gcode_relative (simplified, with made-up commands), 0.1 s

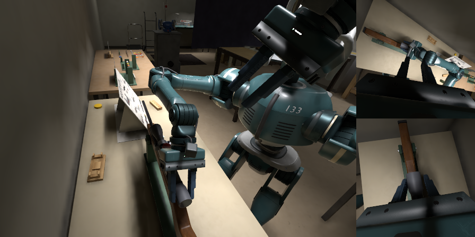R 519 -19 215, 35 43 -83, 90 -39 18, 42. L 454 32 509, 32 -41 -86, -22 -91 35, 30. Base. Camera 727 153 629, -59 -59 -55, -74 67 7

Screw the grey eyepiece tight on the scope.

T1 G91 G1 X0.9 Y-0.3 Z-0.1 A4.0 B8.7 C0.7 S41.8
